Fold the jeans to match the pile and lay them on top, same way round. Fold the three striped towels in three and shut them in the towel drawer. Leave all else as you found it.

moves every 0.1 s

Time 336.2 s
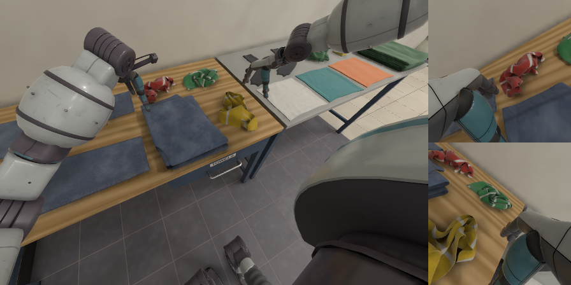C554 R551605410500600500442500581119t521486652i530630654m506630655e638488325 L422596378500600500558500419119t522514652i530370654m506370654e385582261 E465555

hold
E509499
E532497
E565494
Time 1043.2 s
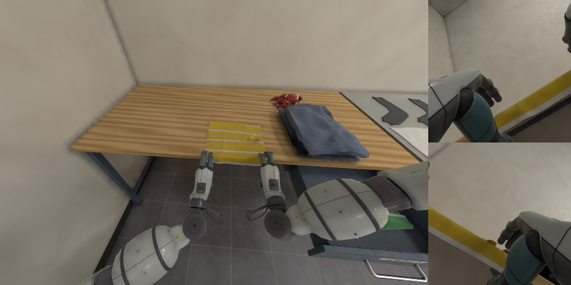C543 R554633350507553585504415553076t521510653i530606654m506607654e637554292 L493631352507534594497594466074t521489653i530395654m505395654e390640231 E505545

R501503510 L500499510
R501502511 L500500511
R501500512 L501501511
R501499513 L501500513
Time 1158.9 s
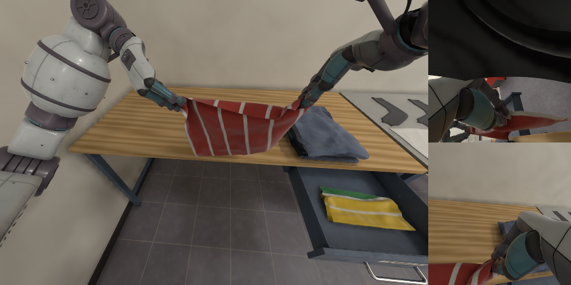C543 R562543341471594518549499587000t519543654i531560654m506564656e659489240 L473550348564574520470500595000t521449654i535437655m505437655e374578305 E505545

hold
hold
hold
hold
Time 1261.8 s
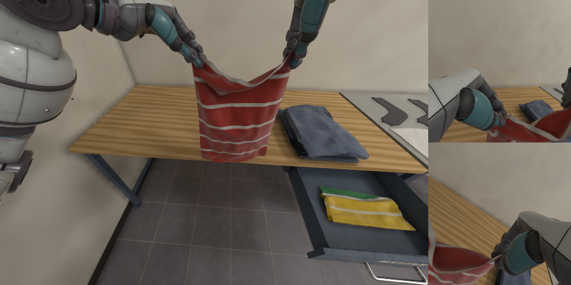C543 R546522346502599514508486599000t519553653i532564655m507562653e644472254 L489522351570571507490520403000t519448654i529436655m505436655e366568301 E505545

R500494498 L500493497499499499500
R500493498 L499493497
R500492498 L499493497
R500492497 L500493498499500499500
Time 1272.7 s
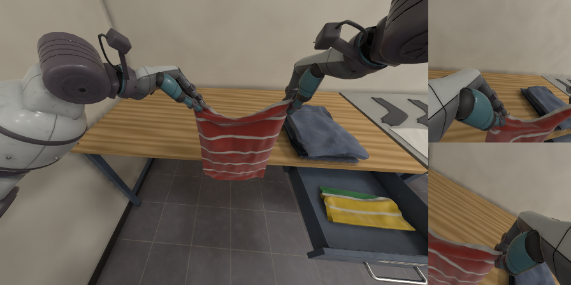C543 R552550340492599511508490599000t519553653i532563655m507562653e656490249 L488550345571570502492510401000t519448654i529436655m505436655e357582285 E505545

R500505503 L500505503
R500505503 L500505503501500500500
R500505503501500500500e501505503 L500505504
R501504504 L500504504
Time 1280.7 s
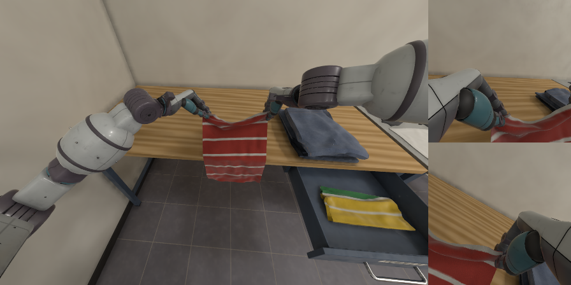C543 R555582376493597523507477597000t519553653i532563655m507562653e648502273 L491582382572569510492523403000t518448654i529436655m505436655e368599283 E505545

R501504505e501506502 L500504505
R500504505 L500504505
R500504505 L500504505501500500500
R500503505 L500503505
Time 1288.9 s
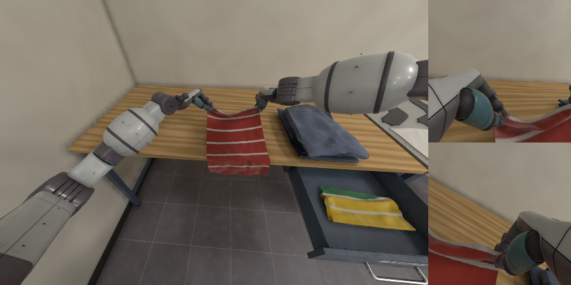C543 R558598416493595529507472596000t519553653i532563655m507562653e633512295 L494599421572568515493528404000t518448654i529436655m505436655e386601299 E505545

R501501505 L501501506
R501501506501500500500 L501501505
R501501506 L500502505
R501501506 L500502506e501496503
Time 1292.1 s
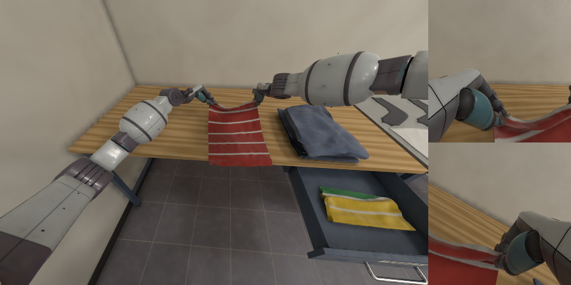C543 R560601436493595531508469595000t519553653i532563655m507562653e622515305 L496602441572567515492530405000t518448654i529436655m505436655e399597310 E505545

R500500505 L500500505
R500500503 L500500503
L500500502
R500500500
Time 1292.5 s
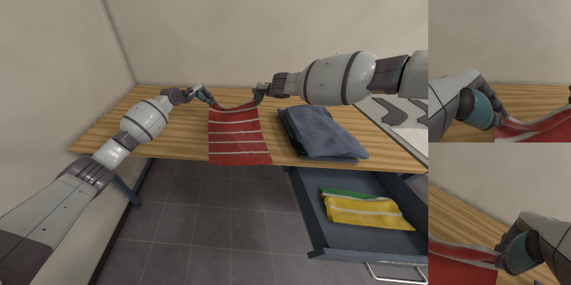C543 R560601437494595531508469595000t519553653i532563655m507562653e621515306 L496602443572567516493530405000t518448654i529436655m505436655e400597311 E505545

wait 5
L500499499
R501499500 L500498498501500500500
L500498497
R501498500501500500500 L500497497
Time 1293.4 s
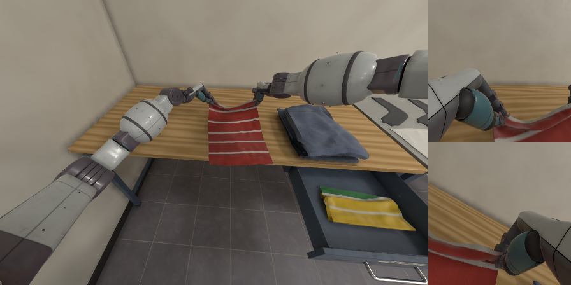C543 R560601437493595531508469595000t519553653i532563655m507562653e621515306 L496601442572567516493531405000t518448654i529436655m505436655e399597310 E505545

R501498499 L500496497
R501498499 L500496496501499500500
R500498499 L500497496
R500498499 L500498496
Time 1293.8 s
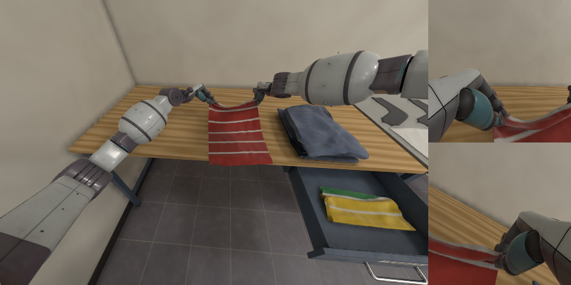C543 R560600437493595532508469595000t519553653i532563655m507562653e622515305 L496600441572567518494532405000t518448654i529436655m505436655e398597309 E505545

R501498499501500499500 L500497496
L500498496
R501499499 L500497497
R500499499 L501498497501499500500
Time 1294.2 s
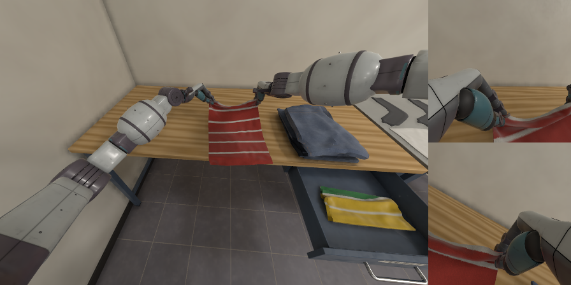C543 R561600437494594533507468594000t519553653i532563655m507562653e623515305 L496599439572567518493532405000t518448654i529436655m505436655e397598309 E505545

R500498498 L501498496
L500498496
R501498498 L499497496
R501499498501500500500 L500498496
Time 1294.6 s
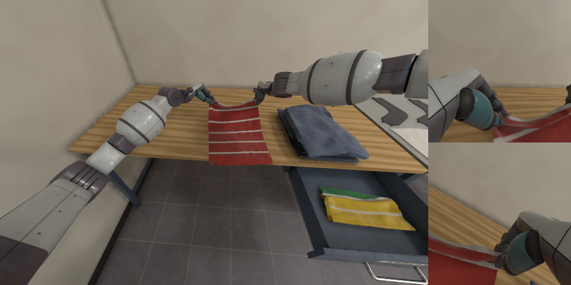C543 R561599436494594533507468594000t519553653i532563655m507562653e623515304 L496598437572567519494533406000t518448654i529436655m505436655e396598308 E505545

L500498496501500500500e496499498
R501499499 L500498497501499500500e496499498
R501499499500500499500 L500498497
R501500498 L500499496
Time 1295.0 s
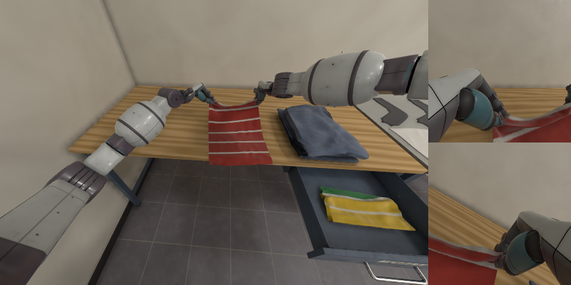C543 R561599435495594534507467594000t519553653i532563655m507562653e624515304 L496597436572567520495533406000t518448654i529436655m505436655e395598307 E505545

R501499498 L500498496
R501499498501500500500 L500499496501500500500
R500499498 L500499496
R500500498 L500500496501499499500
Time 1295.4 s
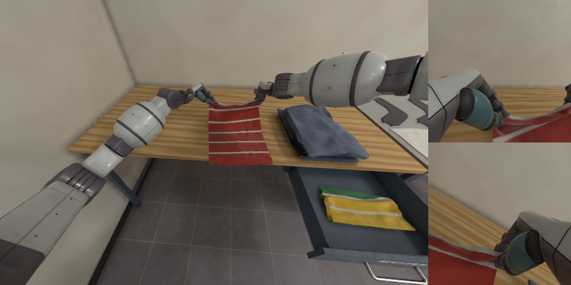C543 R562599434495594534507466594000t519553653i532563655m507562653e625515303 L496596434572567521495534406000t518448654i529436655m505436655e394599306 E505545

R500500498 L501500496
L501501495
R500500498501500499500 L500500496
R500500498 L500500496
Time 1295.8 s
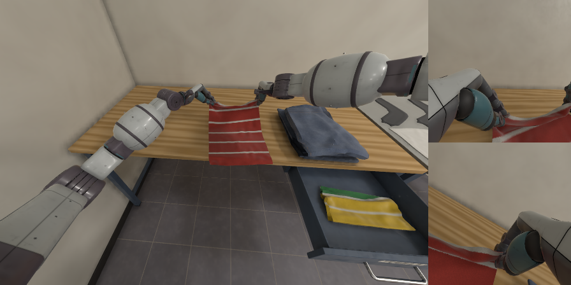C543 R562598434496594535507465594000t519553653i532563655m507562653e626515302 L496597432572566522496535406000t518448654i529436655m505436655e393601304 E505545

R500500497 L500500496501500500500
R500500497501501500500 L500500496
R500500497 L500500496
R501501497 L500500496500499500500
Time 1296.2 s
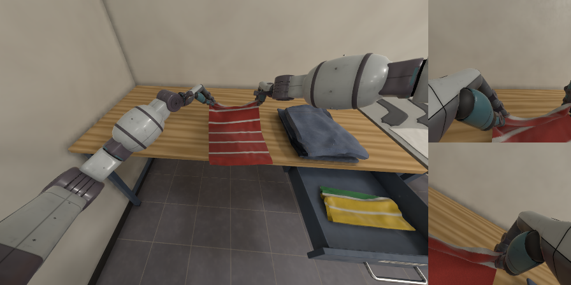C543 R562598432496593536507464593000t519553653i532563655m507562653e627516302 L496596431572566522496536407000t518448654i529436655m505436655e392601303 E505545

R501500497501500499500 L500501495
R501500497 L500501495
R500500497 L500500496501500500500
R500501497 L500500496
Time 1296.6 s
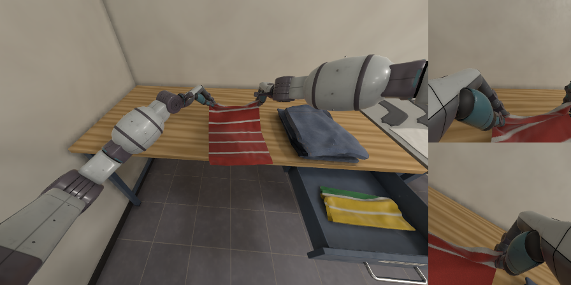C543 R562598431497593537507463593000t519553653i532563655m507562653e628516301 L496597429572566523497536407000t518448654i529436655m505436655e392603302 E505545

R500501497501500500500 L500500496501499500500
R500500496 L499500496
R500500496 L500501495
R500500497 L500500495
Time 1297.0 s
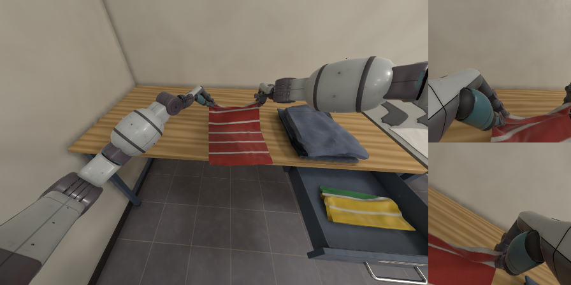C543 R562599430497593538507463592000t519553653i532563655m507562653e629516300 L496597427571565525498537407000t518448654i529436655m505436655e391604300 E505545

R500501497501500499500 L500500496501500500500
R500501496 L500500496
R500500496 L500501496
R501500496 L500501496
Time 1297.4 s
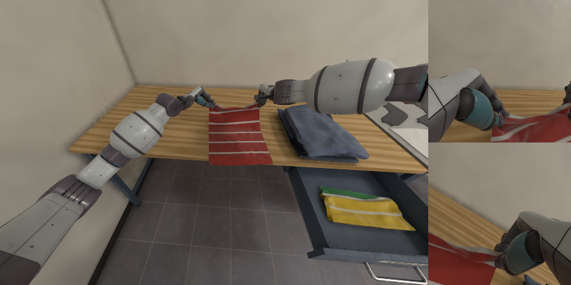C543 R562599428498592539507462592000t519553653i532563655m507562653e630517299 L496597425571565525498538407000t518448654i529436655m505436655e390605299 E505545

L500501497
L500500499500499500500
L500500500
hold
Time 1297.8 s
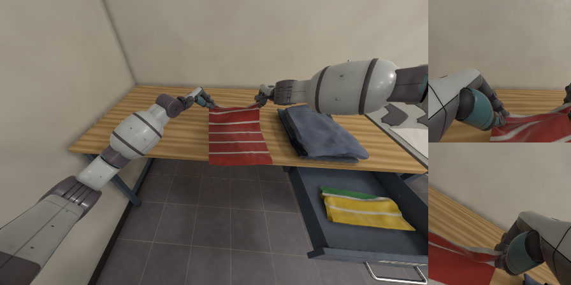C543 R562599428498592539507462592000t519553653i532563655m507562653e630517299 L496597425571565526499538407000t518448654i529436655m505436655e391606298 E505545

hold
R500500499501501500500 L500500498
R500500497 L500500497501500500500
R500500496501500499500 L500500496
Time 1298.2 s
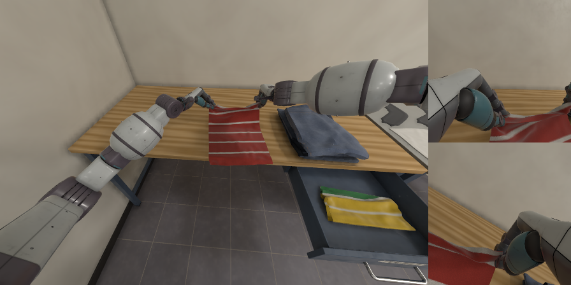C543 R562599427498592539507461592000t519553653i532563655m507562653e631517299 L496597424571565526499538408000t518448654i529436655m505436655e390606298 E505545

R500500496 L500500496
R500501496 L500500495
R500501496501500500500 L500501495501499500500
R500500497 L500501496
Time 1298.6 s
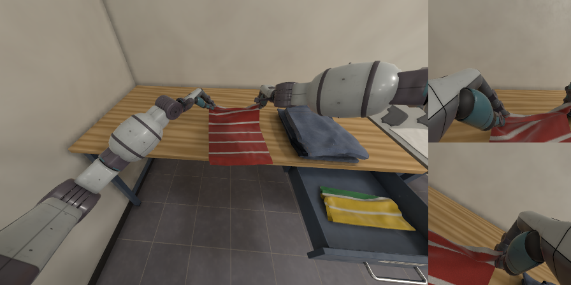C543 R562599426499592540507460591000t519553653i532563655m507562653e632518298 L496597422571565527499539408000t518448654i529436655m505436655e390608296 E505545

R500500497 L501501496
R500500497501501499500 L500500496
R500501496502501499500 L500501496501500500500
R500502496 L500501496
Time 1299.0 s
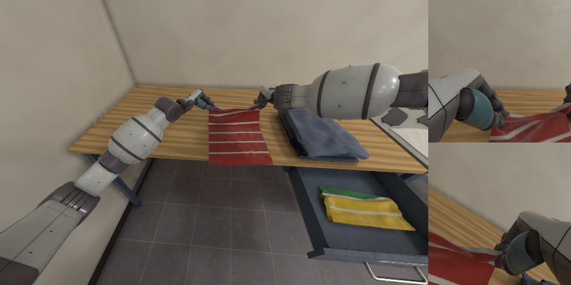C543 R562599424500591542507458591000t519553653i532563655m507562653e633519297 L496597420571565528500540408000t518448654i529436655m505436655e390609295 E505545

R501501496502500500500 L500501496501500500500
R501501496 L500502496501500500500
R501502496502500499500 L500502496501500500500
R500502497 L500501496501500500500
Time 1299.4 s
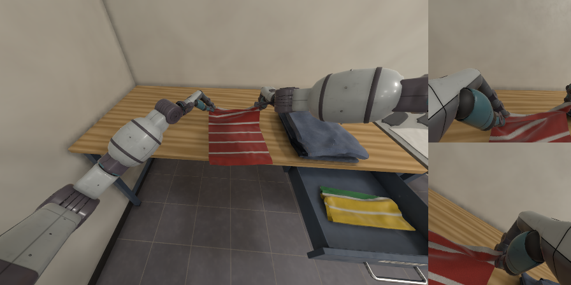C543 R563600423501590544507456589000t518553653i532563655m507562653e634520296 L496598419571564529500541409000t518448654i529436655m505436655e389610293 E505545

R499502497502500500500 L500501496501500500500
R500501497 L500502496501500500500
R500502496502500500500 L500502496501500500500
R500501496502500499500 L500502496501499500500
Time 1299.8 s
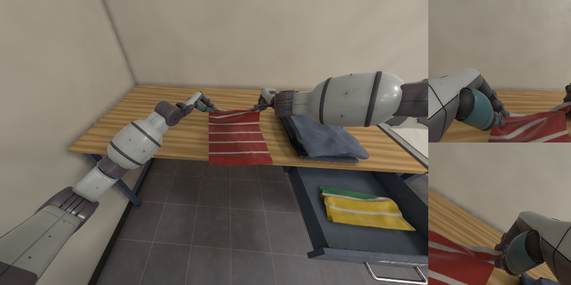C543 R562600421501589546507454588000t518553653i532563655m507562653e635522295 L496599417571564530500543410000t518448654i529436655m505436655e389611291 E505545

R500502496 L500502496501499500500
R500502496501501500500 L500502496501500500500
R501502496502501500500 L500502496501500500500
R500502497502500499500 L500503496501500500500
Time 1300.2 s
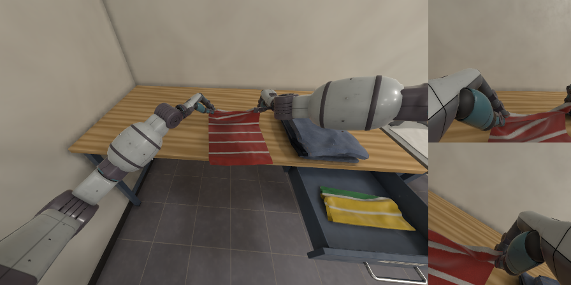C543 R563601420502587548507452587000t518553653i532563655m507562653e636523294 L496600416571564531500544410000t518448654i529436655m505436655e389613290 E505545

R500503497502500499500 L501503496501500500500
R500503496 L500503497501500500500
R500503496502500500500 L500503496501500500500
R500502497 L500502496502500500500
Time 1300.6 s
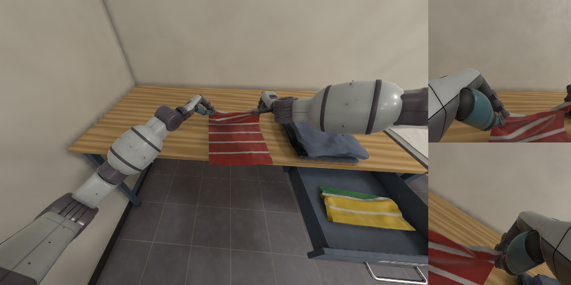C543 R563602418502586550507450586000t518553653i532563655m507562653e637525294 L496601414571563532500545411000t518448654i529436655m505436655e389615288 E505545

R500503496502500499500 L500502496
R501502496 L500502497
R501503496502501500500 L500502497501500500500
R500502497 L500503496
